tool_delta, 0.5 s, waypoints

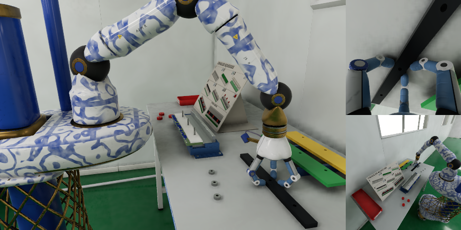R 265 406 602, 5 100 -2, 99 -4 16, 33, tips 0 -29 133, 17 14 131, -18 14 131. Base. Camera 406, -1 30 95, 100 4 0

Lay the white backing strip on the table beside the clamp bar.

R500501473500500501519t500495502i511503503m489503503 B500500500
